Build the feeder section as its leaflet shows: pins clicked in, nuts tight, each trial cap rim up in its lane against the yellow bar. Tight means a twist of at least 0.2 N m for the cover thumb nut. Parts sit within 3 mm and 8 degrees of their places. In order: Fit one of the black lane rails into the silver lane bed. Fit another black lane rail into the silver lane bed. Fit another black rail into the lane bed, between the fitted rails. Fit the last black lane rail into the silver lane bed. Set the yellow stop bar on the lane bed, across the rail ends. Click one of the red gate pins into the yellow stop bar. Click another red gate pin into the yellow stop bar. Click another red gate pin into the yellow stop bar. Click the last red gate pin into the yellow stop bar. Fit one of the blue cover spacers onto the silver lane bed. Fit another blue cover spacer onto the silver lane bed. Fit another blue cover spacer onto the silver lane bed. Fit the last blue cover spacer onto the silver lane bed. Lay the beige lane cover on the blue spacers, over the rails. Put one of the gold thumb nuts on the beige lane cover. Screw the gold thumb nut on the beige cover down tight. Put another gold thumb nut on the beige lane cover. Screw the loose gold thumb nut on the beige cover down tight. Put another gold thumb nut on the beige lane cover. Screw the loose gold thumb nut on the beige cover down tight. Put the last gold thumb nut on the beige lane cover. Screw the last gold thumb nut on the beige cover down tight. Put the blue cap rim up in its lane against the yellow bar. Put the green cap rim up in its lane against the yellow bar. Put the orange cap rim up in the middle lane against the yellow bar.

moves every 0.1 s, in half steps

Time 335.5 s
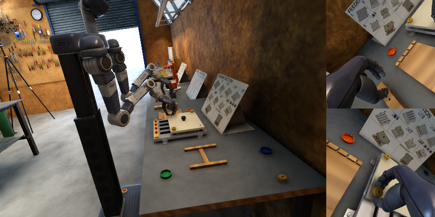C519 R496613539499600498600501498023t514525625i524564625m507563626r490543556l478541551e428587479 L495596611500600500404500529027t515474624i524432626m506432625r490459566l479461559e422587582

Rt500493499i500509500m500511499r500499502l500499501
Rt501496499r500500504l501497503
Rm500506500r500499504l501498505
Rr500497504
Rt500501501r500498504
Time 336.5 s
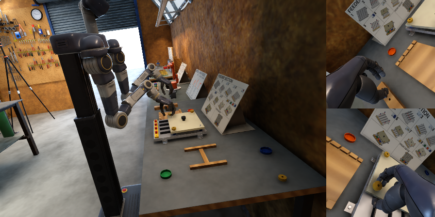C519 R493613536500600500600500501039t515522625i525578626m507573626r490540566l478539558e425588474 L495597611500600500404500529027t515474624i524432626m506432625r490459566l479461559e422587582

R479500464500490500500i499494499
R469500477499490502500i498492499
R464500495499488502500i498490499
R467500513500488500500i499490499
R476500530500488500500i500493499
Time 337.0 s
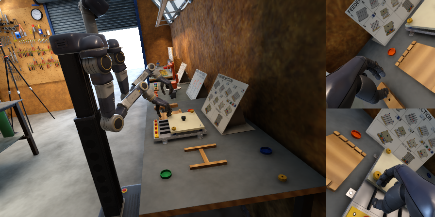C519 R485613534500600500599500511034t515522625i523569625m506572625r490540566l479539559e422588467 L495596610500600500404500529027t515474624i524432626m506432625r490459566l479461559e422587581

R486500540500488500500i501498499
R494500541500488500500i501503500
R504500540502486501500i501505501m501503501
R519502530500488500500
R530504513500490500500m502508503
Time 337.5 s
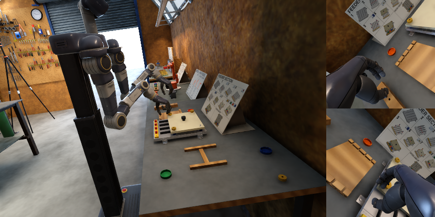C519 R487613544501600500598500521033t515522625i524572625m506567624r490540566l479539559e425588473 L495596611500600500404500529027t515474624i524432626m506432625r490459566l479461559e422587582

R534504494500490500500m502509503
R530502476500488500500m501509502
R522500462500490500500
R516500454500490500500
R513500454500490500500m499498500
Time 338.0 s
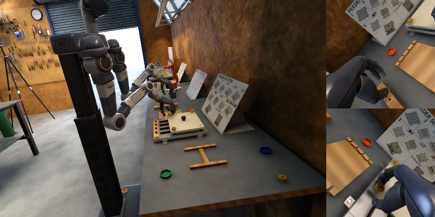C519 R493613537500600500595500532040t515522625i525576626m507578626r490540566l479539559e424588470 L495596611500600500404500529027t515474624i524432626m506432625r490459566l479461559e422587582

R505500456500490500500m499496500
R490500462500490500500i498495499m499496499
R477500468500490500500i498492499m499496499
R467500481499490502500i499490499
R463500499499488502500i500489499
